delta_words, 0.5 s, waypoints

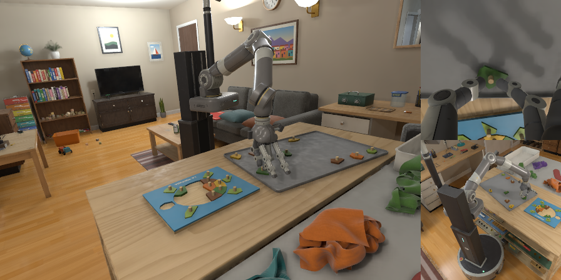R 185 432 917, -1 100 0, 36 1 -93, 18, tips 0 -22 176, 30 123 159, 0 20 178, -30 125 157. Base. Camera 476, -2 32 95, 100 8 0

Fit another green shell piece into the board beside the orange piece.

R down 8 tipaway 0 close 13t500507500i500503497m500495500r500499500 B500500500
